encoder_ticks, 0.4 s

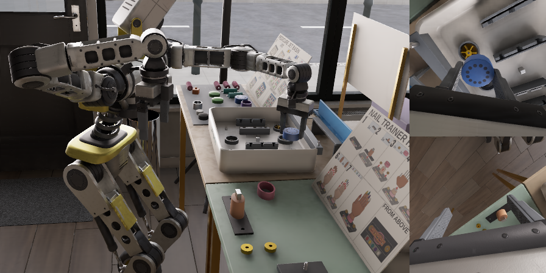R joints 11 116 14 117 -55 99 -150, 295 -360 265, 0 0 -100, 0 100 0, 110. L joints 90 19 -84 59 87 -95 116, 571 134 96, -1 0 -100, -97 23 1, 58. Torso joints 345. Base. Camera 765 -1352 740, -29 86 -42, 94 34 4
2177,3372,2204,3375,1422,3178,343,110,3074,2265,1088,2715,3042,964,3372,58,345,0,0,2048

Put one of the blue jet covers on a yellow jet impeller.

2178,3371,2203,3375,1422,3178,342,110,3040,2188,1082,2594,3013,1008,3421,48,345,0,0,2048
